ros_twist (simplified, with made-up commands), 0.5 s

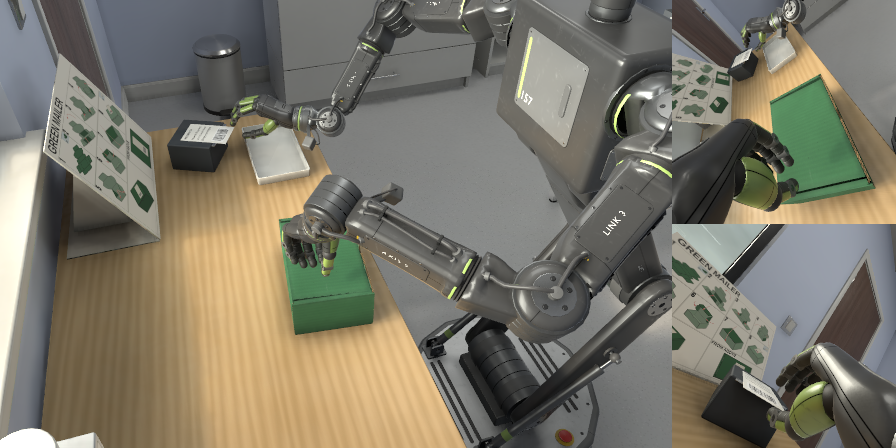R 563 -496 896, 74 -36 -57, 51 -27 82, 27, tips 15 26 125, 21 68 126, 4 68 125, -13 69 122, -27 70 109. L 516 59 950, -1 7 -100, -13 99 7, 14, tips 15 -32 125, 21 -62 125, 4 -61 126, -13 -62 121, -27 -64 110. Base. Camera 684 717 1641, -21 -72 -66, -96 29 -1

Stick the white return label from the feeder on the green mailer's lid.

right_twist: {linear: {x: 0.053, y: -0.024, z: -0.023}, angular: {x: -0.04, y: -0.09, z: 0.00}}
right_gripper: {position: 0.027}
right_thumb: {thumb_x: 0.000, thumb_y: 0.000, thumb_z: 0.000}
right_index: {index_x: 0.000, index_y: 0.000, index_z: 0.000}
right_middle: {middle_x: 0.000, middle_y: 0.000, middle_z: 0.000}
right_ring: {ring_x: 0.000, ring_y: 0.000, ring_z: 0.000}
right_little: {little_x: 0.000, little_y: 0.000, little_z: 0.000}
left_twist: {linear: {x: -0.001, y: 0.000, z: 0.000}, angular: {x: 0.00, y: 0.00, z: 0.00}}
left_gripper: {position: 0.014}
left_thumb: {thumb_x: 0.000, thumb_y: 0.000, thumb_z: 0.000}
left_index: {index_x: 0.000, index_y: 0.000, index_z: 0.000}
left_middle: {middle_x: 0.000, middle_y: 0.000, middle_z: 0.000}
left_ring: {ring_x: 0.000, ring_y: 0.000, ring_z: 0.000}
left_little: {little_x: 0.000, little_y: 0.000, little_z: 0.000}
cmd_vel: {linear: {x: 0.000, y: 0.000}, angular: {z: 0.000}}
